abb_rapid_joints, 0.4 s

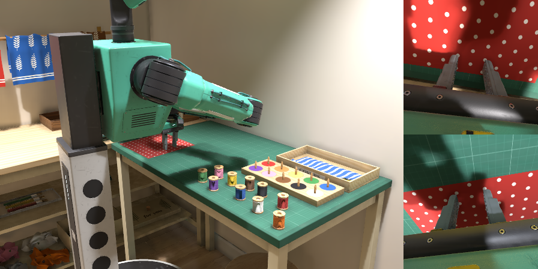R joints 67 -8 -99 104 -116 84 15, 299 198 822, -1 12 -99, -99 -15 -1, 40. L joints 90 103 -125 139 -112 61 -42, 268 403 824, 3 -15 -99, -99 -15 0, 40. Torso joints 632. Base. Camera -410 -1254 1395, 49 81 -31, 85 -52 -2
T_ROB_R: MoveAbsJ [67.1,-7.7,-98.9,104.4,-115.8,83.5,15.2], vmax, fine, tool0;
T_ROB_R: g_MoveTo 39.7;
T_ROB_L: MoveAbsJ [89.6,102.9,-125.0,139.0,-112.1,60.9,-42.3], vmax, fine, tool0;
T_ROB_L: g_MoveTo 39.7;
Set_torso [631.7];
Set_base [0.0,0.0,0.0];

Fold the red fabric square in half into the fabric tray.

T_ROB_R: MoveAbsJ [66.7,-7.6,-99.4,104.2,-116.3,83.1,15.2], vmax, fine, tool0;
T_ROB_L: MoveAbsJ [87.1,102.3,-123.6,138.7,-112.7,59.7,-41.9], vmax, fine, tool0;
